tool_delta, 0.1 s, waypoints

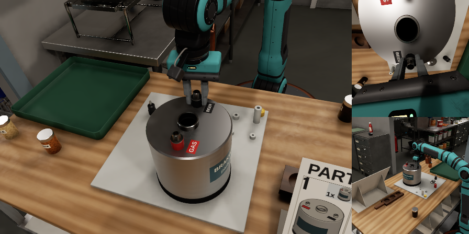R 3 432 499, 0 100 0, -97 0 23, 26. Base. Camera 652, -8 70 71, 99 11 0

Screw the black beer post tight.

R500500499500500502517
